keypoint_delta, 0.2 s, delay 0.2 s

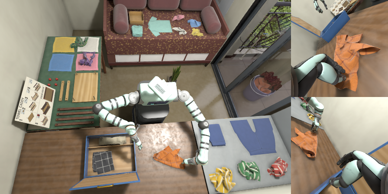R 70 1362 247, 9 98 -15, 50 -18 -84, 40, tips 12 13 104, 18 66 106, 3 66 105. L 499 1529 138, -1 100 0, 99 1 16, 4, tips 11 -30 105, 18 -46 106, 3 -48 106. Base. Camera 1580, 8 89 45, 100 -9 0

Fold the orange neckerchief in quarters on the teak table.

R500500500498501504502499496t500500500i500500500m500500500 L507514495519500501480499500t501509500i499488499m500491500
